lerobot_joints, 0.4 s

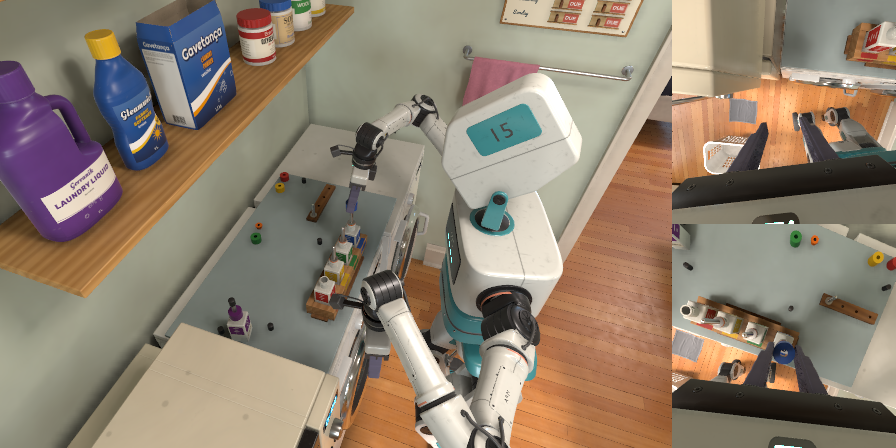R joints 117 57 -93 117 -77 96 -116, 417 -241 228, 18 -1 -98, -5 -100 1, 37. L joints 122 67 -92 124 -64 105 -120, 326 278 239, 0 0 -100, 0 -100 0, 60. Torso joints 361. Base. Camera 354 735 1121, 8 -70 -71, -99 -10 -1
{"right_j1.pos": 117.3, "right_j2.pos": 56.6, "right_j3.pos": -93.2, "right_j4.pos": 117.2, "right_j5.pos": -77.1, "right_j6.pos": 96.1, "right_j7.pos": -116.5, "right_grip.pos": 29, "left_j1.pos": 122.5, "left_j2.pos": 67.0, "left_j3.pos": -92.3, "left_j4.pos": 123.9, "left_j5.pos": -63.6, "left_j6.pos": 105.3, "left_j7.pos": -119.6, "left_grip.pos": 47, "t1.pos": 360.9, "forward.pos": 0.0, "left.pos": 0.0, "turn_left.pos": 0.0}

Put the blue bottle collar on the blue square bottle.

{"right_j1.pos": 116.0, "right_j2.pos": 57.0, "right_j3.pos": -93.5, "right_j4.pos": 117.9, "right_j5.pos": -78.0, "right_j6.pos": 95.1, "right_j7.pos": -116.6, "right_grip.pos": 0, "left_j1.pos": 122.4, "left_j2.pos": 66.9, "left_j3.pos": -92.3, "left_j4.pos": 123.9, "left_j5.pos": -63.6, "left_j6.pos": 105.2, "left_j7.pos": -119.6, "left_grip.pos": 47, "t1.pos": 360.8, "forward.pos": 0.0, "left.pos": 0.0, "turn_left.pos": 0.0}
